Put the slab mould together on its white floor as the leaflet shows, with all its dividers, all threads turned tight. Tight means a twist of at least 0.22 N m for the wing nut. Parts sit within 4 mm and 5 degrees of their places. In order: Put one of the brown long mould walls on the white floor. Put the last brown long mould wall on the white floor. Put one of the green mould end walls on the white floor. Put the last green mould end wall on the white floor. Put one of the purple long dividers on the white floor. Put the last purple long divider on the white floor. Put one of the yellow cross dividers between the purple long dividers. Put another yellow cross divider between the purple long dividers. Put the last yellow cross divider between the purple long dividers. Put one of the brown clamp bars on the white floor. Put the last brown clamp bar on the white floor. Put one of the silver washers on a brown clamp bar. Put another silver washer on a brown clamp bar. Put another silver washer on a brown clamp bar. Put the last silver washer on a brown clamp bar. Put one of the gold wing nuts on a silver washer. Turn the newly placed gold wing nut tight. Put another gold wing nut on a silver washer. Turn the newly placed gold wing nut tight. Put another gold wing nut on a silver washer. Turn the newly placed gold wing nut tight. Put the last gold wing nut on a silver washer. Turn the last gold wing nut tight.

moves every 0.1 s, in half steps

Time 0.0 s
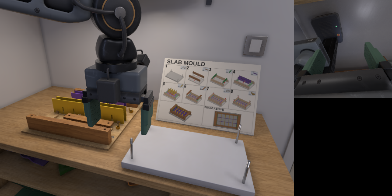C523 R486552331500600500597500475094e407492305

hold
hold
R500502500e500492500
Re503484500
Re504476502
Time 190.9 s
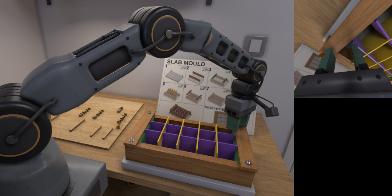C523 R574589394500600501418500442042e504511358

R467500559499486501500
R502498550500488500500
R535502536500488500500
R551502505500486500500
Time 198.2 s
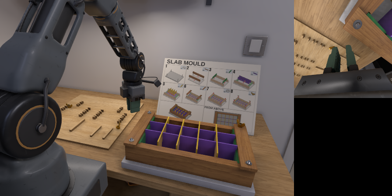C523 R486592427500600500552500415017e461484370

R470512508499462501500
R471512507500462500500
R471512507501462501500
R471514507501462501500
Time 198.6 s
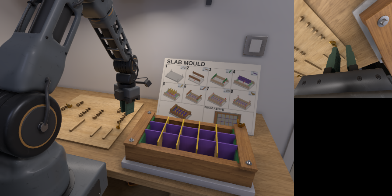C523 R481594428500600500572500430017e458485372

R473514509500462500500
R470514508500462500500
R470512508500462500500
R471512507500462500500
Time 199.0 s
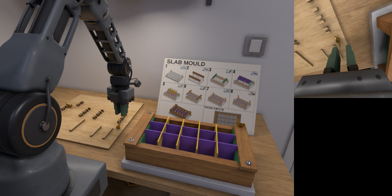C523 R474597430500600500590500456017e456486375

R476516506500466500500
R481520506500474500500
R487518504500484500500
R496510501
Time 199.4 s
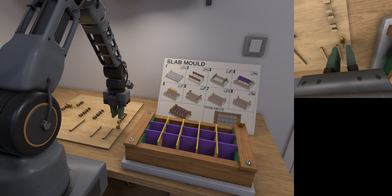C523 R470601431500600500596500472017e455488377

hold
hold
hold
R500514500
R500528500
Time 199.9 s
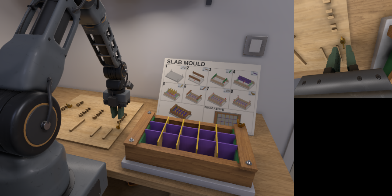C523 R470602431500600500596500472017e455488378

R500538500
R500538500
R500536500
R500530500
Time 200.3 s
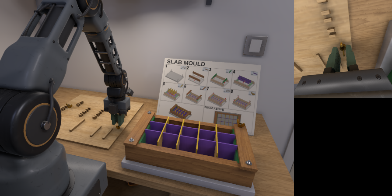C523 R470610431500600500596500471017e456493382

R500518500
hold
hold
R500500500500500500483
hold
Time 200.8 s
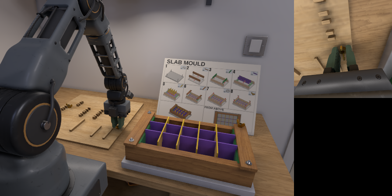C523 R470612431500600500596500471017e457494383

hold
hold
hold
hold
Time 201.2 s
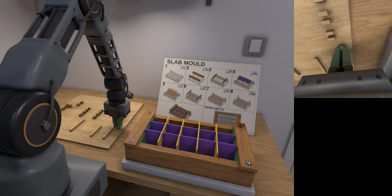C523 R470612431500600500596500471003e457494383

R500494500
R503472497
R512448492
R529432476
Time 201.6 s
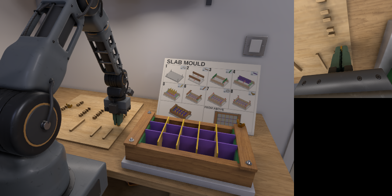C523 R471607430500600500596500472003e456491380

R550428460
R565430449500502500500
R572438443
R575446440
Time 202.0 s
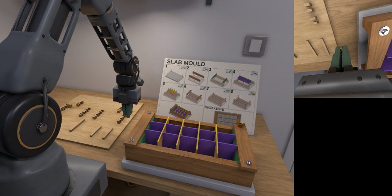C523 R481594422500600501596501471003e459482367

R578452437
R581462435
R584470432
R587482432
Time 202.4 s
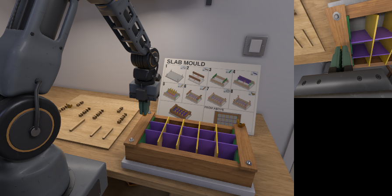C523 R498584409500600501596501471003e463477357

R588490431497502500500
R588496431
R588496431
R588498431
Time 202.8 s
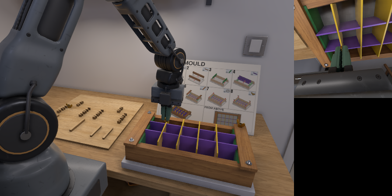C523 R518582393499600500595501470003e469478351

R588498431
R590500429
R590498429
R588498431500502500500
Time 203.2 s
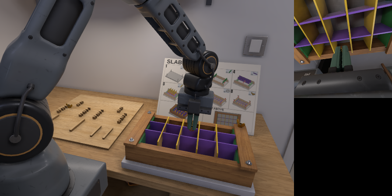C523 R537581378499600500595501470003e478480347

R588498431
R588498431
R588498431
R585500433
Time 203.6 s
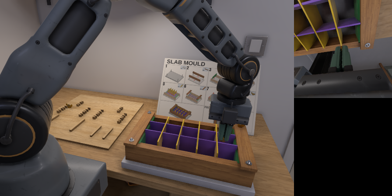C523 R553581365499600501595501469003e488486342

R578508437499502499500
R556526455
R532538476
R512528492
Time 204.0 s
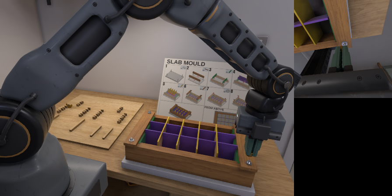C523 R568585354499600500595501468003e497493339

R501512499
hold
hold
R501500501
hold
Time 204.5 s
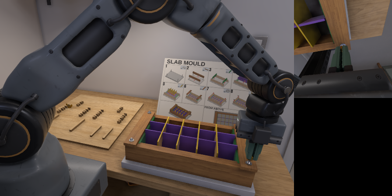C523 R568587354500600500595500468003e497494339

R500502500
R500506500
R500510500
R500512500
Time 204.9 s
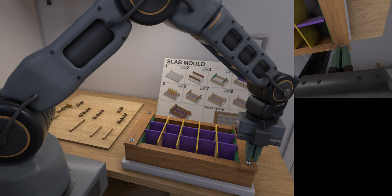C523 R568588354500600500595500468003e498494339

R500508500501522499500
R500504500501566499500
R500502500500598500500
R500502500500608500500
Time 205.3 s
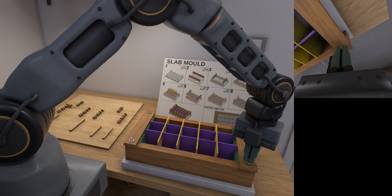C523 R568589354500600500568500427003e498494339

R500500500500586500500
R500496500500544500500
R500496500500512500500
hold
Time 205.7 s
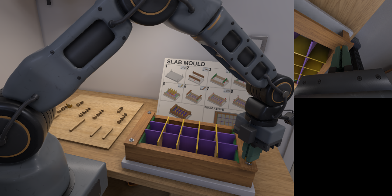C523 R568589354500600500544500410003e498494339

hold
R501496499500500500539
hold
hold
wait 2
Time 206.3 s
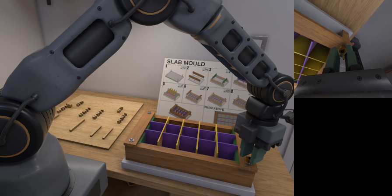C523 R568588353500600500544500410025e498494339

R499500501
hold
hold
R515500502500498500500
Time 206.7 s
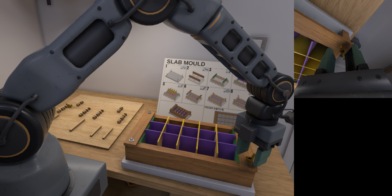C523 R568588354500600500544500410042e498494339

R546500506500492500500
R561502496500488500500
R552502471500486500500
R519500453500486500500
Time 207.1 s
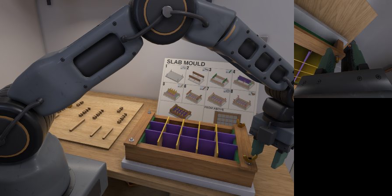C523 R579588351500600500552500414043e504501339

R483498451501488499500
R455500457500488500500
R442500460500486500500
R444500480500486500500
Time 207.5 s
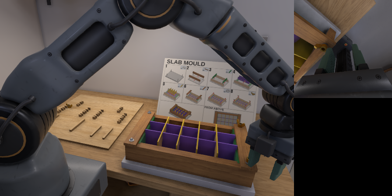C523 R570588342500600501559501419042e500495334

R455500519500486500500
R479500549499486501500
R513500556499486501500
R541500554500488500500
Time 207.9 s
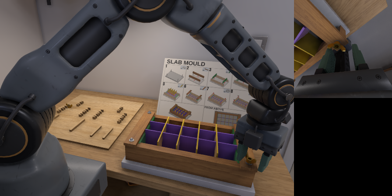C523 R568588350500600500567500426042e497493337

R557500551501488499500
R555502528500486500500
R553502493500486500500
R532500463500488500500
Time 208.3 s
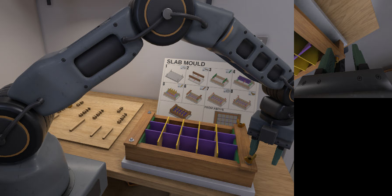C523 R579589354500600500574501433043e504502340

R498500448501488499500
R470500443501488499500
R456498445500486500500
R452500468499486501500
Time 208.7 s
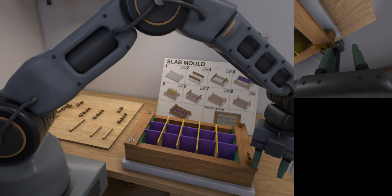C523 R574589344500600501579501439042e502498335

R452500506499486499500
R466500539500486500500
R496500558499486501500
R524500565500486503500
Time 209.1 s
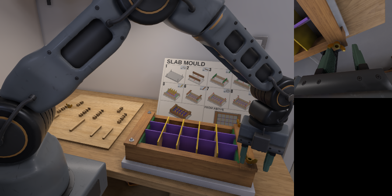C523 R568589349500600500585500447042e498494337

R541500566500488500500
R547502543500488500500
R552502507500488500500
R540500472501488499500
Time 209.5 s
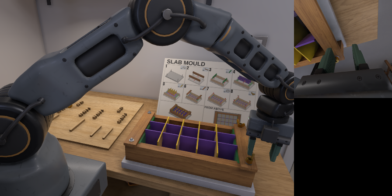C523 R579589357499600500590501456043e504502341

R514500450501486499500
R487500439501486499500
R473500435500488500500
R462500456500488500500
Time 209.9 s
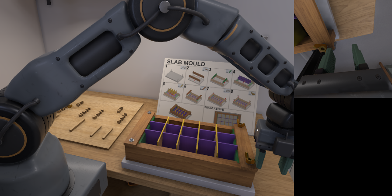C523 R576589345500600501593500464042e503500336

R451500493500486500500
R458500528499486501500
R480500553499486501500
R505500568500486500500
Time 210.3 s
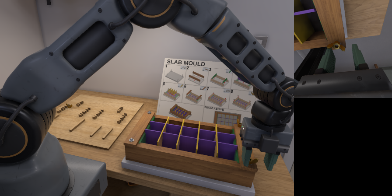C523 R570589349500600500596500473042e499495337

R519500575500486500500
R531500555500488500500
R547502522500488500500
R547500487501488499500
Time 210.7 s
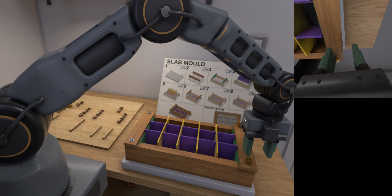C523 R577589360500600500599500484043e503501342

R528500456501486499500
R506500435500486500500
R492500429500488500500
R479500447500488500500
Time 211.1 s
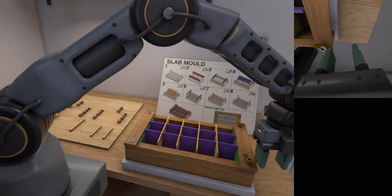C523 R578589347500600501600500493042e504502337

R456500478500486500500
R451500515500486500500
R465500548500486500500
R480500553499490501488
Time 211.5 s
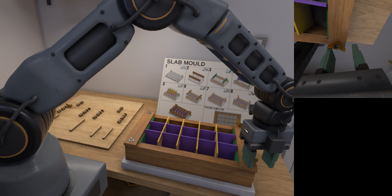C523 R570589351500600501600500503042e500496337

R483500532
R485500508
hold
hold
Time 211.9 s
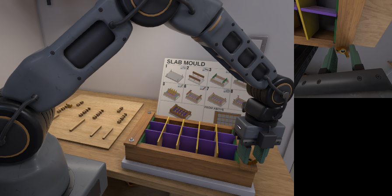C523 R568589354500600500600500503032e498495339

R501502501500500500469
R500500500
hold
hold
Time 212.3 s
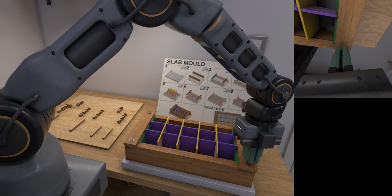C523 R568590354500600500600500503004e498495339

R501500499
hold
R501500499500506500500
R501500499500544500500
R501500499500586500500
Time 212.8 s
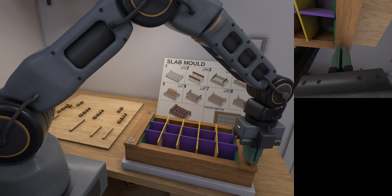C523 R568590354500600500600500491003e499495339

R501500499500606500500
R501500499500604500500
R501500499500568500500
hold
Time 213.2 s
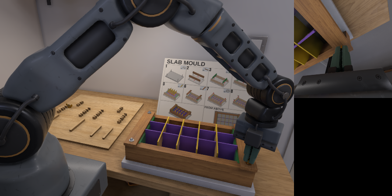C523 R568590354500600501576501436003e499495339

R501500499500510500500
hold
hold
R500500500500516500500
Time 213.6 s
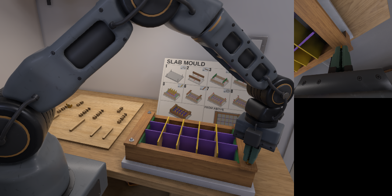C523 R568590354499600501573501432003e499495339

R500500500500528500500
R500500500500522500500
R500500500500512500500
hold
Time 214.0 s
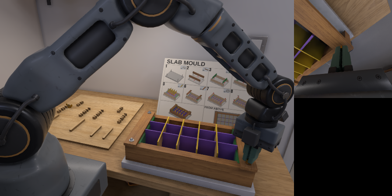C523 R568590354500600501565501424003e499495339

hold
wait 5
R499500499500504500511
hold
hold
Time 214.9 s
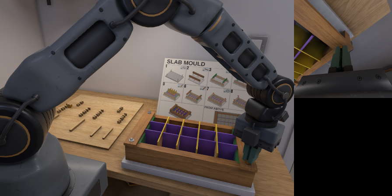C523 R568590354500600501565501424003e498495339

hold
hold
hold
R499486501
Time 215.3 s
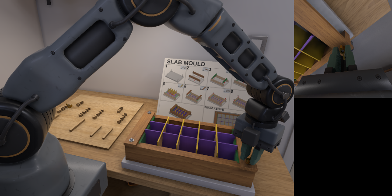C523 R568590353500600501564501423014e498495339

R499462501
R480454510500498500500
R446466527500494500500
R417486543500490500500
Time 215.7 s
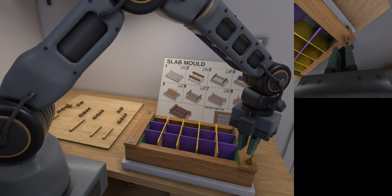C523 R565583355500600501564501423014e493489339

R404500549500490500500
R403508548500490500500
R403510548500488500500
R401510549500488500500
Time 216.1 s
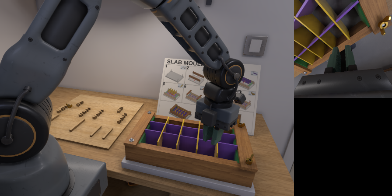C523 R542583366500600500571500429014e481481343

R400510550500488500500
R401508549501490501500
R404508549501490501500
R403510551501490501500
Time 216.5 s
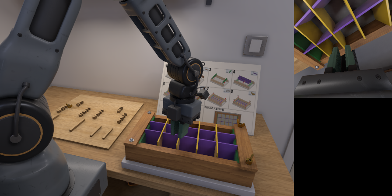C523 R522585376500600500576500435014e470476345

R400510550500488500500
R401510549500488500500
R401510549500488503500
R403510551500490503500
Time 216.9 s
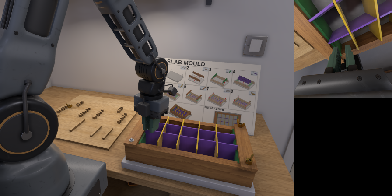C523 R500588386500600500581500442014e461474348

R403510551501490501500
R401510552501488501500
R403510551501488501500
R403510551500490500500
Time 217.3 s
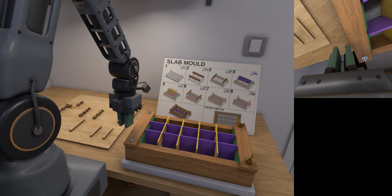C523 R480590397500600500586500449014e454473352

R403510551500490500500
R401510552501488501500
R400510553501488501500
R400510553501490501500
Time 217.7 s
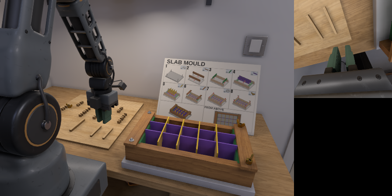C523 R459592407500600500590500456014e448475357

R400510553501490501500
R401510552500488503500
R401510552500488503500
R401510552500490500500
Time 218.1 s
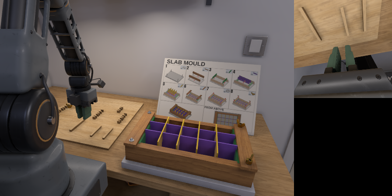C523 R438594417500600500593500463014e440478365

R401510552500490500500
R403510553501488501500
R400510553501488501500
R400510553501488501500
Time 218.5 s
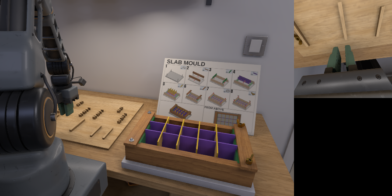C523 R418596428500600500596500471014e430484373

R401510552499490501500
R401510552499490501500
R401510552501490501500
R416514544501490501500
